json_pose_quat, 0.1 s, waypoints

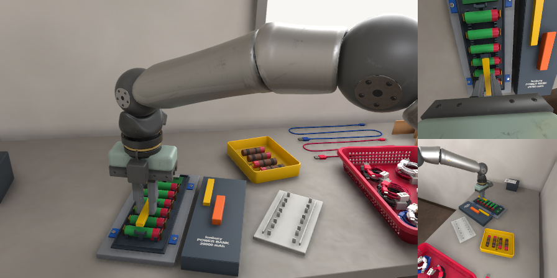R 610 -368 881, 0 0 -100, -95 30 0, 13. Camera 604 216 1301, -17 -89 -43, -98 17 3
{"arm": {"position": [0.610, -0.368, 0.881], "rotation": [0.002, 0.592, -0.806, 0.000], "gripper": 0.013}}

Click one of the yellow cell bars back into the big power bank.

{"arm": {"position": [0.609, -0.368, 0.879], "rotation": [0.002, 0.591, -0.806, 0.002], "gripper": 0.000}}
